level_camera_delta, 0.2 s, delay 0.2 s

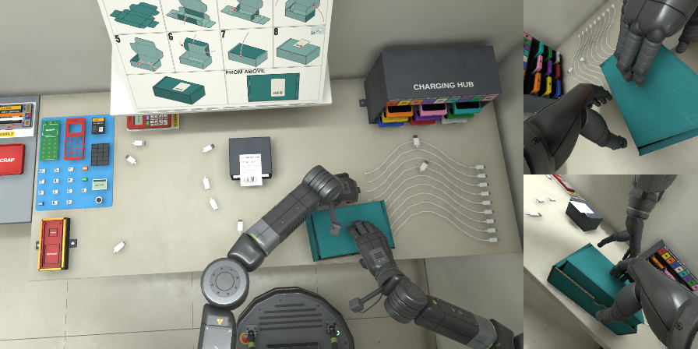R 255 1080 47, -6 98 19, -31 -20 93, 81, tips 15 0 124, 21 95 125, 4 97 125, -13 93 122, -28 95 107. L 197 1096 170, -21 98 -5, -96 -21 -20, 83, tips 16 3 124, 23 -95 125, 4 -96 125, -13 -96 122, -27 -95 107. Base. Camera 1984, 0 98 22, 100 0 0

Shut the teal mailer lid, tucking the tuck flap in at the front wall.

R503517490495500499495t500499500i500496501m500495500r500500500l500500500 L500500501t500500500i499499500m500500500r500500500l500499499 B500500500
